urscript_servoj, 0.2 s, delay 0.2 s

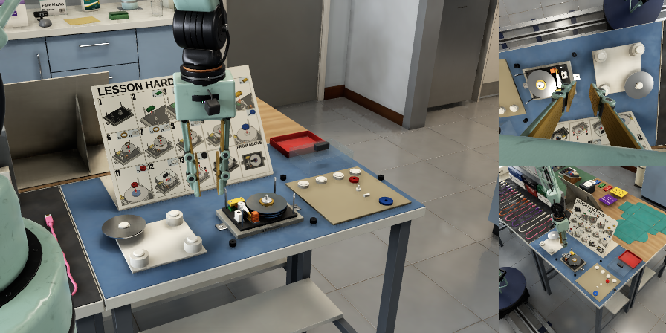R joints -21 49 120 -3 10 -25, 645 229 105, 1 -1 -100, -75 66 -1, 38. Torso joints 288. Base. Camera -110 -517 665, 69 57 -44, 64 -77 0
servoj([-0.3618, 0.8638, 2.0958, -0.0568, 0.1708, -0.4325])
rq_move(201)
set_torso([0.288])
set_base([0.000, 0.000, 0.0000])

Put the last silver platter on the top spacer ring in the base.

servoj([-0.4981, 0.8484, 2.1934, -0.0389, 0.1027, -0.1552])
set_base([0.000, 0.000, -0.0001])
